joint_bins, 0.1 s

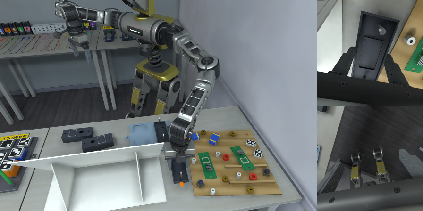R joints 110 33 -88 105 -71 98 -106, 392 -99 310, 0 0 -100, 0 -100 0, 110. L joints 80 69 -101 60 97 -70 -142, 438 559 56, 1 0 -100, -74 68 0, 58. Torso joints 432. Base. Camera 846 843 772, -57 -53 -63, -67 74 -2

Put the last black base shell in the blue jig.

128 128 128 128 128 128 128 255 134 139 130 153 121 123 144 106 128 128 128 128
